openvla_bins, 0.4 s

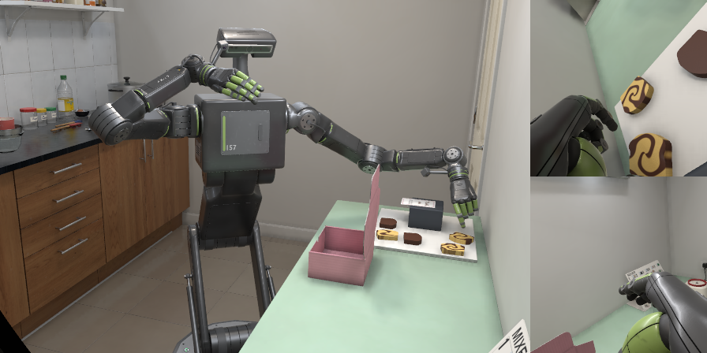R -25 -219 1405, 81 59 4, 13 -10 -99, 96, tips 15 -12 123, 21 106 124, 4 106 125, -13 107 122, -28 104 102. L 639 149 1683, 24 96 13, 31 -20 93, 38, tips 15 -11 117, 15 -84 119, 6 -43 74, -10 -40 65, -21 -39 59. Base. Camera 662, 2 -96 -27

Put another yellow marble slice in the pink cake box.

128 128 128 128 128 128 255 128 128 128 128 128 128 128 128 128 128 128 128 128 128 128 131 131 126 127 197 135 114 128 129 128 128 127 128 128 128 129 128 128 128 128 128 129 128 128 128
